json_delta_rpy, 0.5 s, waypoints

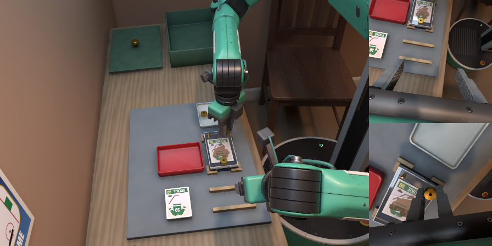R 491 127 852, 0 0 -100, -79 -62 0, 20. L 489 426 985, -3 -61 -79, -100 6 -1, 90. Camera 680 830 1603, -7 -71 -70, -99 15 -6

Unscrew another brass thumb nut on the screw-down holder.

{"right": {"position": {"x": 0.0, "y": 0.4, "z": 1.0}, "rotation": {"roll": 0.0, "pitch": 0.2, "yaw": 59.5}, "grip": 0.00}, "left": {"position": {"x": 0.1, "y": 0.0, "z": 0.0}}}
